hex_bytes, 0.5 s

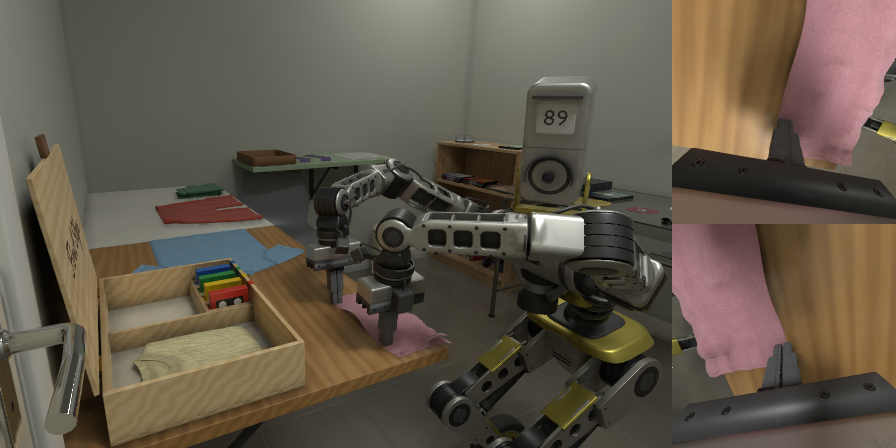R 2 409 871, 5 99 -9, -90 0 -44, 1. L 92 409 705, -4 99 9, 89 0 45, 0. Base. Camera 423, 0 27 96, 100 -1 0

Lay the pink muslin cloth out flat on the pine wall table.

8029427FE800800800F388026C4805800800800FFF800800800
